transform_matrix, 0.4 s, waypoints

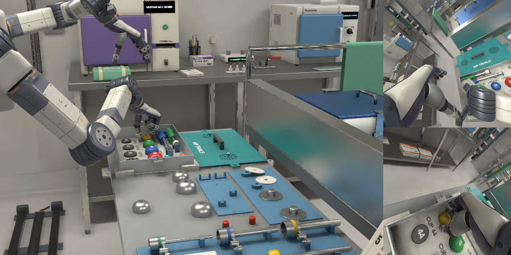R 563 29 20, -1 0 -100, 94 34 -1, 21, tips 14 21 125, 15 70 126, 7 45 63, -10 43 56, -22 42 51. L 520 31 293, 0 0 -100, -100 0 0, 96, tips 15 12 123, 21 -106 124, 4 -106 125, -13 -107 122, -28 -104 102. Base. Camera -30 -1433 526, 45 85 -29, 88 -47 -1
right matrix: -0.341 0.940 -0.014 0.563 0.940 0.341 -0.005 0.029 0.000 -0.015 -1.000 0.020; gripper: 0.021; thumb: 0.014 0.021 0.125; index: 0.015 0.070 0.126; middle: 0.007 0.045 0.063; ring: -0.010 0.043 0.056; little: -0.022 0.042 0.051
left matrix: 0.002 -1.000 0.000 0.520 -1.000 -0.002 -0.001 0.031 0.001 0.000 -1.000 0.293; gripper: 0.096; thumb: 0.015 0.012 0.123; index: 0.021 -0.106 0.124; middle: 0.004 -0.106 0.125; ring: -0.013 -0.107 0.122; little: -0.028 -0.104 0.102
base: 0.000 0.000 0.000

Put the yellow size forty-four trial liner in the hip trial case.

right matrix: -0.341 0.940 -0.015 0.564 0.940 0.341 -0.004 0.028 0.001 -0.015 -1.000 0.032; gripper: 0.025; thumb: 0.014 0.019 0.125; index: 0.014 0.072 0.126; middle: 0.007 0.045 0.064; ring: -0.010 0.043 0.055; little: -0.021 0.041 0.051
